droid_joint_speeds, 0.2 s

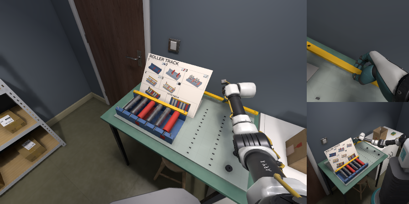R joints 37 36 53 19 -54 32, 573 -601 69, 19 10 -98, 69 -72 6, 18, tips 15 30 125, 24 63 125, 6 63 126, -9 40 60, -21 39 54. Torso joints 448. Base. Camera 72 -22 653, 69 -14 -71, -20 -98 0

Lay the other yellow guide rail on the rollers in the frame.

[-0.35, 0.38, 0.29, 0.45, -0.03, -0.03, 0.97, 0.000, 0.000, 0.000, 0.000, 0.000, 0.000, 0.000, 0.000, 0.000, 0.001, 0.002, -0.008, 0.000, 0.000, 0.000, 0.000, 0.000, 0.000, 0.00]
